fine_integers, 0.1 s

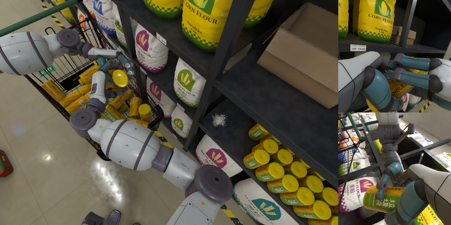R 679 154 1077, 82 -21 -54, 55 58 61, 69, tips 21 14 153, 30 106 155, 6 101 155. L 697 161 1057, -34 -67 -65, -73 63 -26, 51, tips 20 -19 153, 30 -92 154, 6 -88 155. Base. Camera 349 -226 1675, 42 19 -89, 44 -90 2
67917,15365,107712,10800,18673,3230,6898,2139,1385,15326,2995,10572,15455,577,10072,15477,69729,16056,105727,8765,-22348,7267,5088,2034,-1888,15296,2965,-9210,15408,601,-8822,15483,0,0,0

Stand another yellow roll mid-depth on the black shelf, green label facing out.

67895,15352,107709,10799,18673,3230,4268,2241,3474,15123,2993,9150,15406,567,9401,15319,69728,16061,105817,8764,-22347,7265,3601,1951,-3997,14918,2979,-8899,15305,668,-7265,14975,-3,0,1
